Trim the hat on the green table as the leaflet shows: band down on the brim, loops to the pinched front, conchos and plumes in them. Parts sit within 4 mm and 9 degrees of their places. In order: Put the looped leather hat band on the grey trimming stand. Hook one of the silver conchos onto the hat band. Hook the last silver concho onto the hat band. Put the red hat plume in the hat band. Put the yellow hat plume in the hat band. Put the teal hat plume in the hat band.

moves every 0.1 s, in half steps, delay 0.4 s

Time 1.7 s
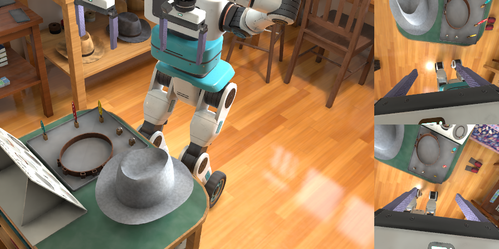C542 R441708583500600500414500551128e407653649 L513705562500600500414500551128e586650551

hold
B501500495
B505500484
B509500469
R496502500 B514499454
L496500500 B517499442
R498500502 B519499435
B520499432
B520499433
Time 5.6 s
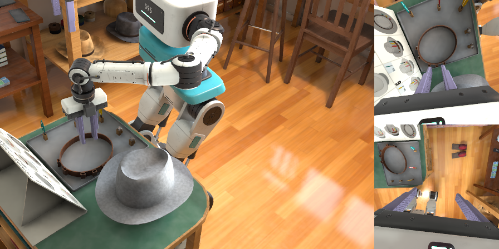C542 R406708612500600500444500583128e404653686 L440762508501600501589499546031e515687510

L491546489
L494524495
hold
hold
L500500500
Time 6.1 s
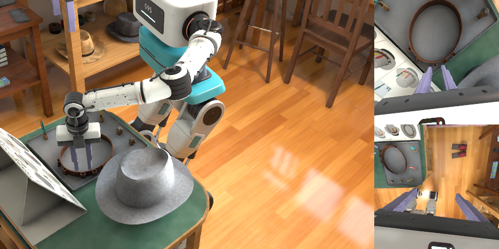C542 R406708612500600500444500583128e404653686 L437781499501600500598499519031e509696511

hold
hold
L498518502
L496534502
L498540502
L500536500500502500500
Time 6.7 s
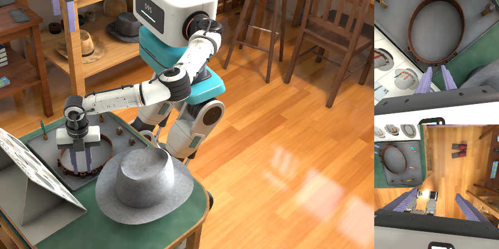C542 R406708612500600500444500583128e404653686 L437782499500600500598500520031e509697511

L500522500
hold
hold
L500500500500500500469
hold
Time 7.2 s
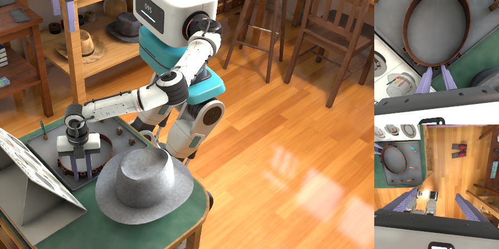C542 R406708612500600500444500583128e404653686 L436791499500600500598500519031e507701512

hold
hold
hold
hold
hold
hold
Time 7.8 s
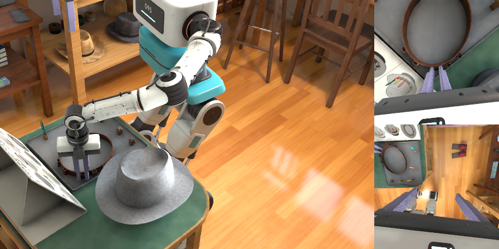C542 R406708612500600500444500583128e404653686 L436791499500600500598500519015e507701512

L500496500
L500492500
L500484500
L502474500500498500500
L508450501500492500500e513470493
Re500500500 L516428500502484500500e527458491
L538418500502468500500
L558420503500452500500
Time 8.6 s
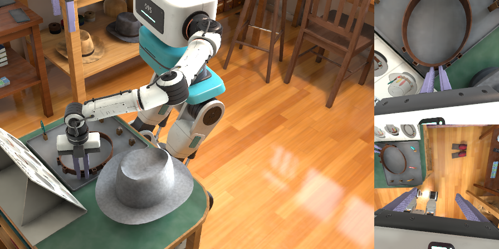C542 R406708612500600500444500583128e404653686 L436788499500600500598500519015e508700511

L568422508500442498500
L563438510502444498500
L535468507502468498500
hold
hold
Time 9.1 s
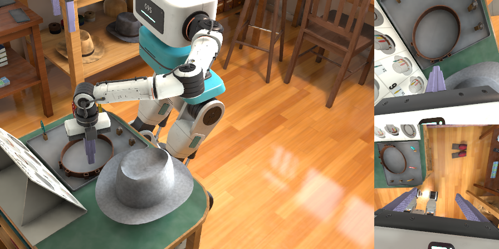C542 R406708612500600500444500583128e404653686 L448766500499600499585501552000e523689508

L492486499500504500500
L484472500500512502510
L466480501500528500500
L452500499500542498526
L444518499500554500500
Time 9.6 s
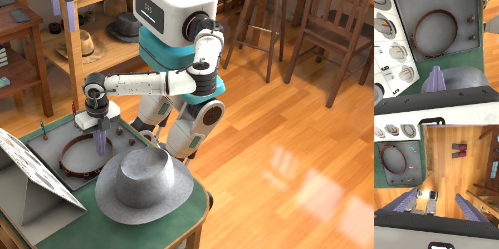C542 R406708612500600500444500583128e404653686 L452761501500600500578500563000e527687507

L444528499500560500510
L446532499498562500500e442512517
L448536501498564502500e446514517
L450542499500564502500e448520519
L454546498500562502500
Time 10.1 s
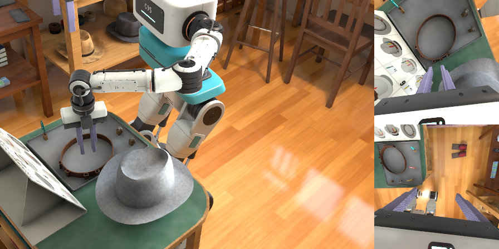C542 R406708612500600500444500583128e404653686 L439762501500600501597499526036e513689510

L458548500500560502500
L462550500498556500500
L472548497498538500500
L484540498500518502500
L492522499500506502500
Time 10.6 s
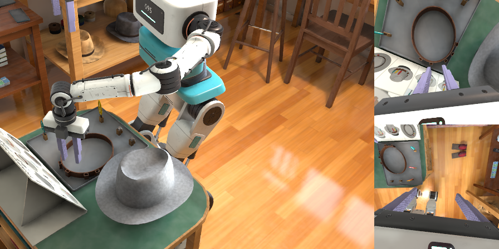C542 R406708612500600500444500583128e404653686 L426774501500600501594500467036e499695516

hold
L498500500
hold
hold
L500518500500502500500
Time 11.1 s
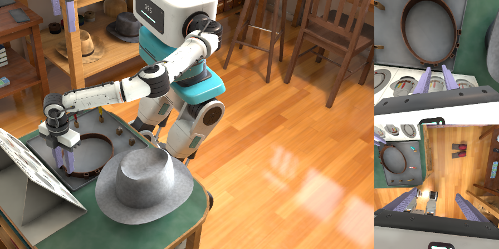C542 R406708612500600500444500583128e404653686 L422782500501600500586500449036e493701519

L498536500
L498542502
L500536500
L500522500498500502500
hold
L500500500500500500500
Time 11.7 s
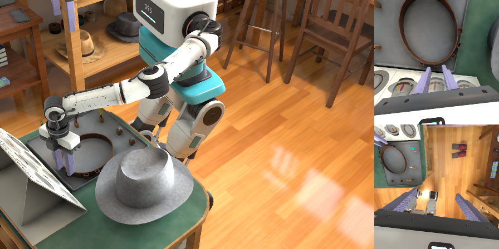C542 R406708612500600500444500583128e404653686 L421787500501600500586500449036e492704520

L500500500500500500464
hold
hold
hold
hold
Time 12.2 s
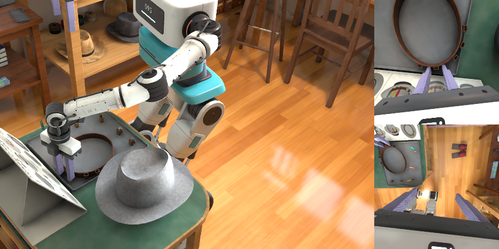C542 R406708612500600500444500583128e404653686 L421791501500600500586500449036e492706520

hold
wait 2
L500494500
L500490500
L500484500
L502476500
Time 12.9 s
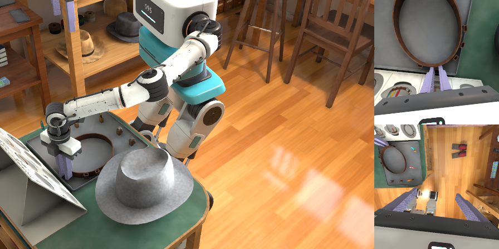C542 R406708612500600500444500583128e404653686 L421791501500600499586500449015e492706520

L509450495502492500500e509464489
L519424490502482498500e522452484
L540414482500466498500
L560418478500450500500
L575422477502440500500
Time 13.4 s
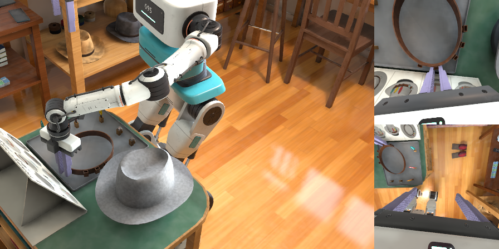C542 R406708612500600500444500583128e404653686 L422784500500600500587500451015e494701519

L582428480502436498500
L586432484502436498500e584466478
L589436490502436498500e588466484
L593438495502436498500
L597442497502434498500
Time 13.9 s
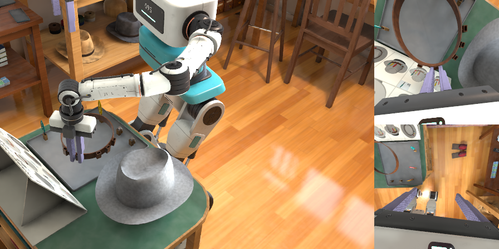C542 R406708612500600500444500583128e404653686 L439762494499600499600501496015e513690510

L596446501502434498500
L598452505502432498500
L596458507502432498500
L593462511502432498500
L589470514502432498500
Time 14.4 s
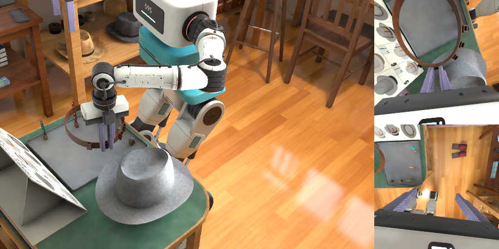C542 R406708612500600500444500583128e404653686 L464745493499600499583501555015e539684507

L583476516502432498500
L575482519502432498500
L568490521502432498500
L558496520502432498500
L549500517502432498500
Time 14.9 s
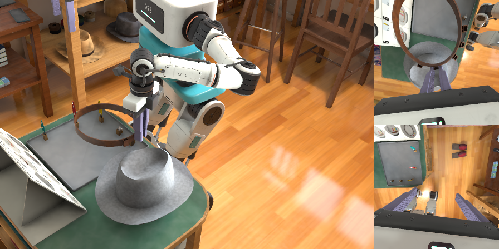C542 R406708612500600500444500583128e404653686 L489736496499600499532501595015e561688511

L537504514502440500500
L531510511502448500500
L532520497500454500500
L538530485500460500500
L534536481502476500500
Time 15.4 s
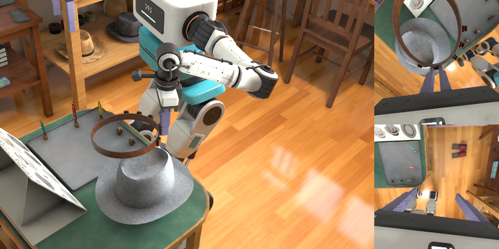C542 R406708612500600500444500583128e404653686 L504735501500600499470500595015e573693516

L524536482500492500500
L511522489498498500500
hold
L500500500
hold
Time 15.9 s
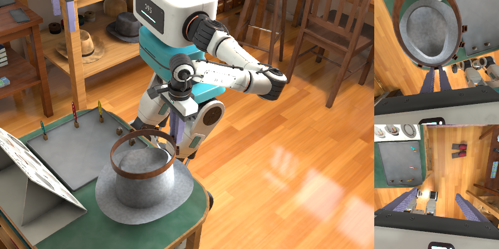C542 R406708612500600500444500583128e404653686 L513743498500600500443500582015e581698521

hold
L500518500
L500536502
L500550502
L498558500
L498560500500500500500
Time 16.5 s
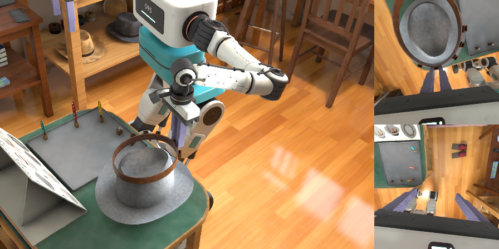C542 R406708612500600500444500583128e404653686 L513744498500600500443500582015e582698521

L500560500
L500560500
L500558500
L500546500
L500532500
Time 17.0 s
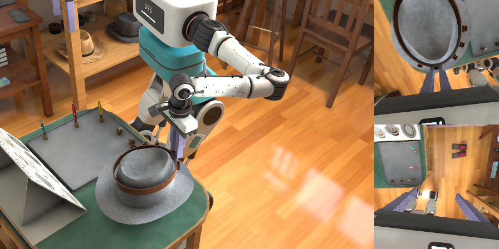C542 R406708612500600500444500583128e404653686 L513759498501600500443500582015e583699522

L500522500
L500514500
L500508500
L500502500
hold
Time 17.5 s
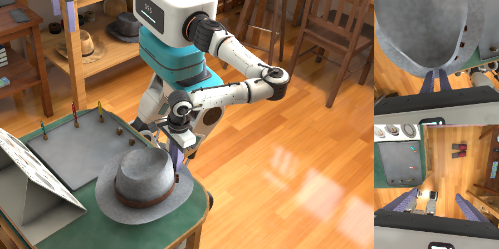C542 R406708612500600500444500583128e404653686 L513772498501600500443500582015e584699523

hold
L500500500500500500513
hold
hold
hold
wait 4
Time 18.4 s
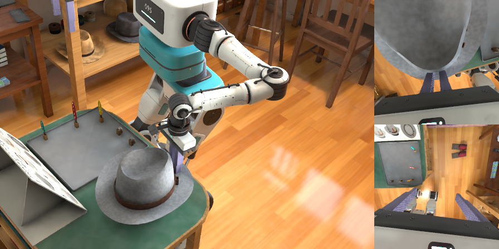C542 R406708612500600500444500583128e404653686 L513774498500600500443500582022e584699523

L500494500
L500486500
L500476500
L500468504
L492464519500498500500
L482464539500498500507
L464478561500496500500
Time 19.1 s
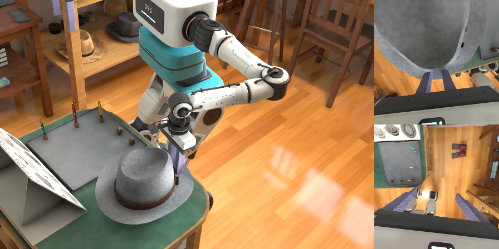C542 R406708612500600500444500583128e404653686 L513772498500600500443500582028e584699523

L446492577500492500517
L438504583500492500500
L434514580500492502511
L434520578500492502500
Re500500500 L435524576500492502500e419480462
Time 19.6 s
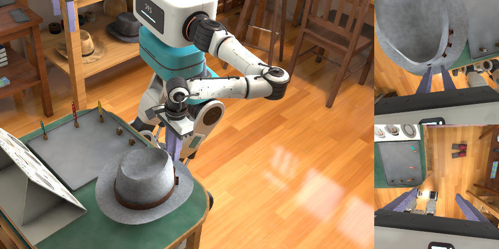C542 R406708612500600500444500583128e404653686 L507764508500600499441500580028e580697520

L435530574500490504500
L435534572500490504500
L439542571502492502500
L444544561502494502500
L460542542
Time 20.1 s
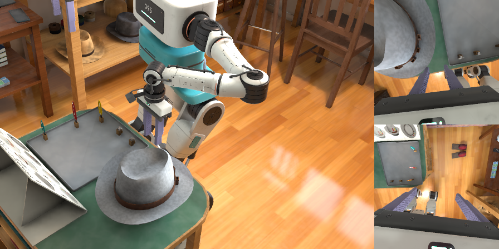C542 R406708612500600500444500583128e404653686 L489768530499600497434501575048e559693510

L478536522
L491522507
hold
L498500500
Le496492502
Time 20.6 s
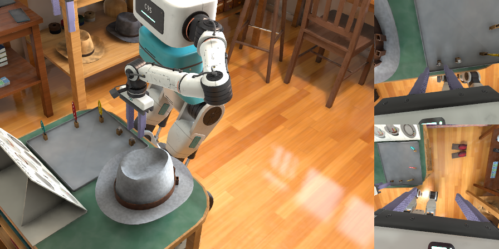C542 R406708612500600500444500583128e404653686 L475780546499600497430501572048e536695506

hold
hold
L500512500
L498522500
L498530500
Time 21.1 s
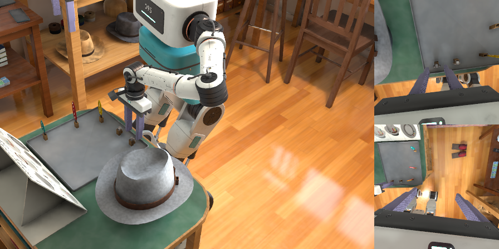C542 R406708612500600500444500583128e404653686 L474782547498600498430500572048e535695506

L500532500
L500530500
L498524500
L500512500
hold
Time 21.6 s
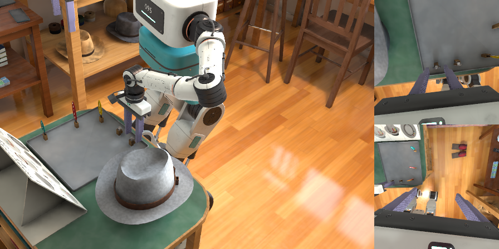C542 R406708612500600500444500583128e404653686 L474787547498600498430500572048e534697506

L500500500
L500500500500500500460
L500500500500500500460
L500500500500500500460
hold
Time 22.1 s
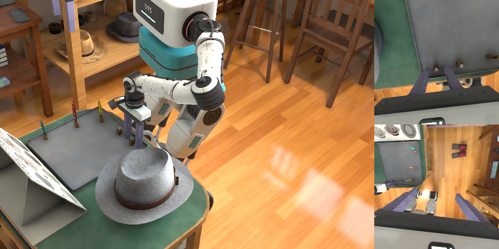C542 R406708612500600500444500583128e404653686 L474791547498600498430500572048e533699506

hold
L500500500500500500470
hold
hold
hold
hold
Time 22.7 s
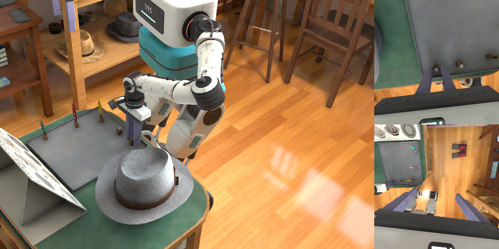C542 R406708612500600500444500583128e404653686 L474791547498600498430500572028e533699506

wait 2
L500490500502500498500
L500478500504500496500
L498464500502500496500
L502454498
L519448492500502500500
L540444484500504500500
L557446469500514498500
L565450454500522498500
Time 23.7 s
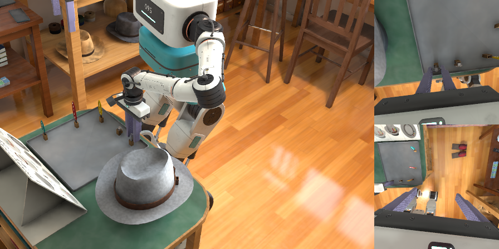C542 R406708612500600500444500583128e404653686 L474783546500600500430500572028e534696506

L568454444500526498500
L568458438500530498500
L567464434498530498500
L565468430498530498500
L561470425498530498500
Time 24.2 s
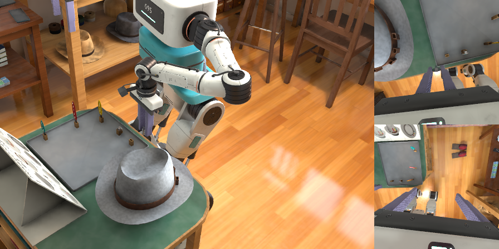C542 R406708612500600500444500583128e404653686 L489769537499600500442499581028e560694510

L560472423500530498500
L556476419498530498500e541522534
L552482415498528500500e530518525
L547488412498528498500e515510513
L541494409498528498500
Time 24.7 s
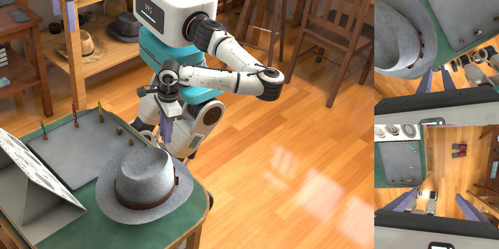C542 R406708612500600500444500583128e404653686 L507760517499600501468499595028e582698521

L527508408498524500500
L514522415498518500500
L500530442
L491530469
L491520487
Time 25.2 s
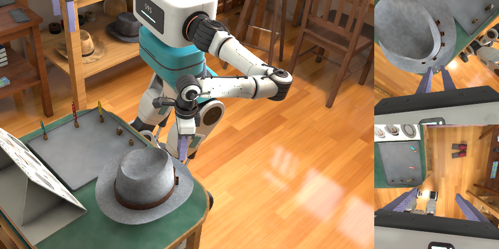C542 R406708612500600500444500583128e404653686 L518757493499600501494499600028e586701525

L496508496498500500500
hold
L498500500
hold
hold
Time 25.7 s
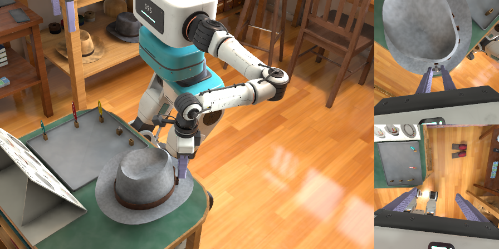C542 R406708612500600500444500583128e404653686 L518763485500600500497500600028e583699522

hold
L498512500
L498522502
L498524502
L498520500
L498520500
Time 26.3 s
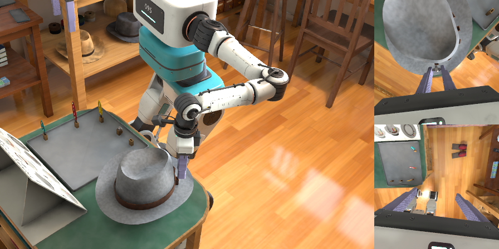C542 R406708612500600500444500583128e404653686 L517763484500600500497500600028e583699522

L500522500
L500524498
L500522500
L500512500
hold
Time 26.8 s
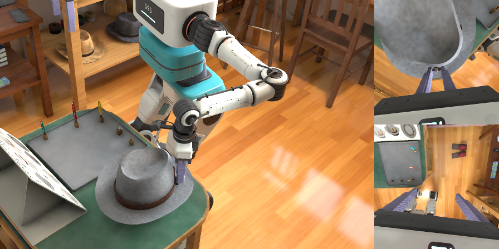C542 R406708612500600500444500583128e404653686 L517770485500600500497500600028e582699522

hold
L500502500502500500511
hold
hold
hold
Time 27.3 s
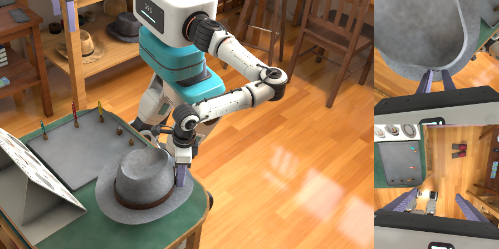C542 R406708612500600500444500583128e404653686 L517773485500600500497500600028e582699522

hold
hold
hold
hold
L500492500
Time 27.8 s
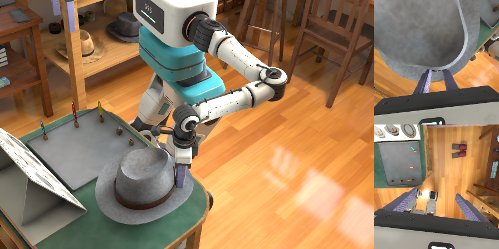C542 R406708612500600500444500583128e404653686 L517773485500600501497499600039e582699522

L500482500
L500470500
L502462504
L508460527500498500500
L511464555500494500500
L501478578500488500500e524516522
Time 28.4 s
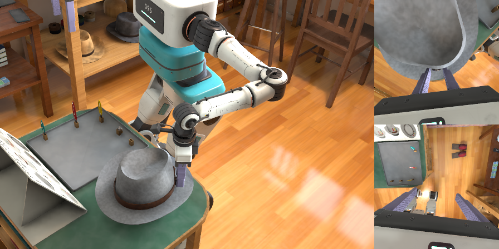C542 R406708612500600500444500583128e404653686 L517770485500600500497500600039e582699522

L483490593500482500504
L469498597502478500500
L461506599502476500507
L453510594502474500500
L447512591502474502500
